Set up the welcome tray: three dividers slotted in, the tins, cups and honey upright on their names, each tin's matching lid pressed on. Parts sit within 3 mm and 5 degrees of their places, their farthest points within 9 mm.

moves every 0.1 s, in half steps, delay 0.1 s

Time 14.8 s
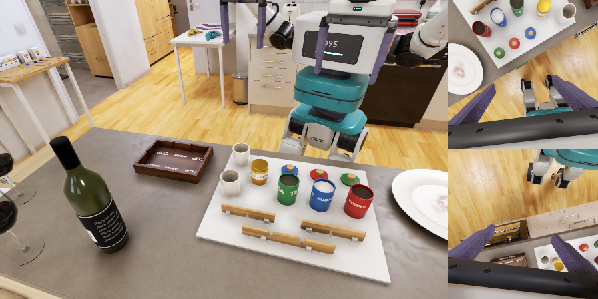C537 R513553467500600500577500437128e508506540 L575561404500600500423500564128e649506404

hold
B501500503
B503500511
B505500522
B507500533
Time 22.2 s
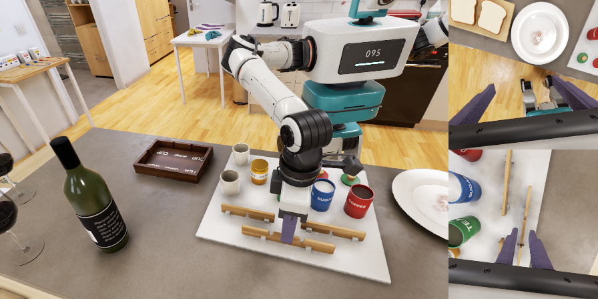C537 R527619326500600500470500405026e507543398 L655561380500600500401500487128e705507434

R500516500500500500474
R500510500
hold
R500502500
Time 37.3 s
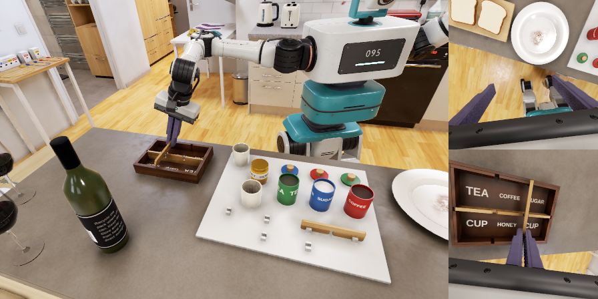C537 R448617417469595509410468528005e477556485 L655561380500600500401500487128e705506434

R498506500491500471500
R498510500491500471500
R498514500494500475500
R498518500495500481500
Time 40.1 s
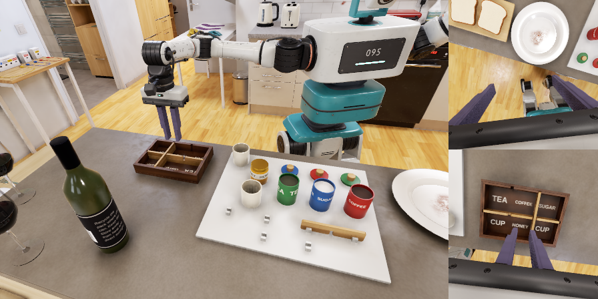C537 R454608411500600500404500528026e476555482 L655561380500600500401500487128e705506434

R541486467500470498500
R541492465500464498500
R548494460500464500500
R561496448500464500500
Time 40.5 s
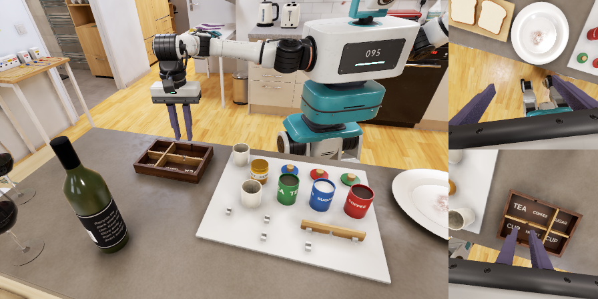C537 R465603402500600500400500504026e474554473 L655561380500600500401500487128e705506434

R574498439500464500500
R581500435500464500500
R580500433500464498500
R580500433500464498500
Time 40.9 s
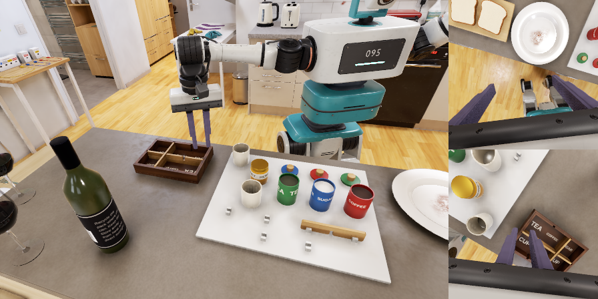C537 R480603390499600500402499480026e473556462 L655561380500600500401500487128e705506434

R580502433500466500500
R580502433500466500500
R582500433500464498500
R583500435500464498500e527516409
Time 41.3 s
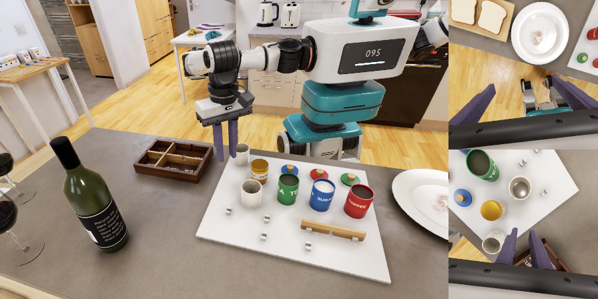C537 R497603375500600500411500455026e475561442 L655561380500600500401500487128e705506434

R580500433498464500500e535510413
R580498433498464500500e541508416
R580500433500464500500e544494419
R579500436500466500500e547478431 Le500502498
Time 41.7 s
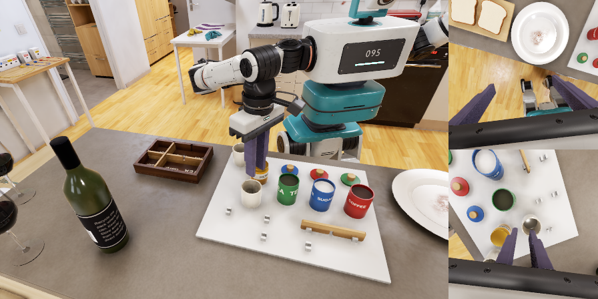C537 R515603361500600500427500432026e483564422 L655561380500600500401500487128e705506434

R574500439498466499500e547474439
R564500449498464499500e542474453
R550502459498464500500e536480462
R540500468498464500500
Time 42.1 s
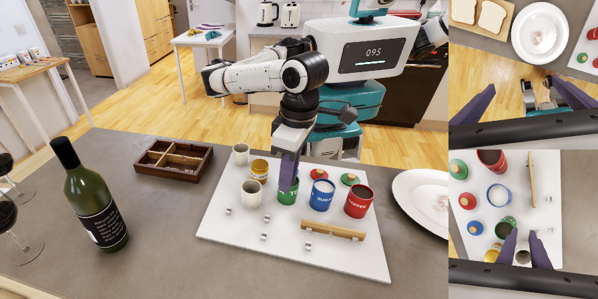C537 R532603347500600501448501414026e493559407 L655561380500600500401500487128e705507434

R536502471500466498500
R548506460500480498500
R560508450498492500500
R554512458
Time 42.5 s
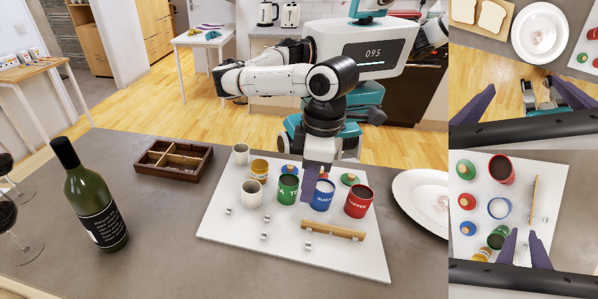C537 R541604339500600500469501405026e502558400 L655561380500600500401500487128e705507434

R534512471
R513508487
R503504497
hold
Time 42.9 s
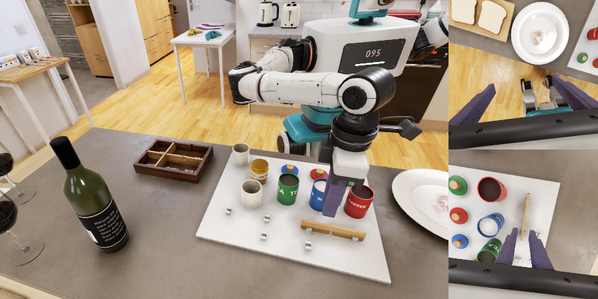C537 R549606333500600500470500405026e510558394 L655561380500600500401500487128e705507434

hold
R500516498
R500534498
R500552500
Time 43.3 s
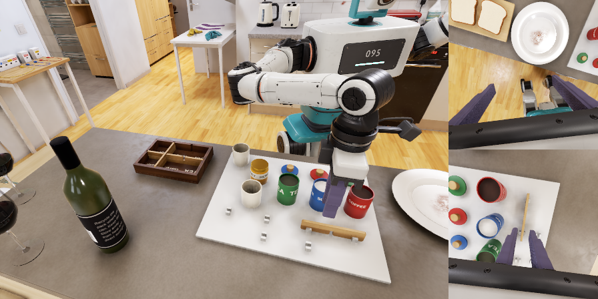C537 R549607333500600500470500405026e510558394 L655561380500600500401500487128e705507434

R500560500
R500552500
R500538500
R500526500
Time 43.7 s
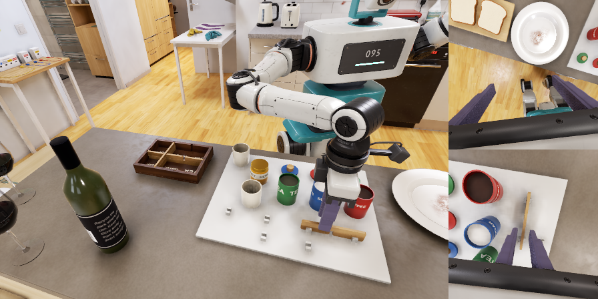C537 R549620333500600500470500405026e508564395 L655561380500600500401500487128e705507434

R500516500500500500474
R500510500
R500506500
hold
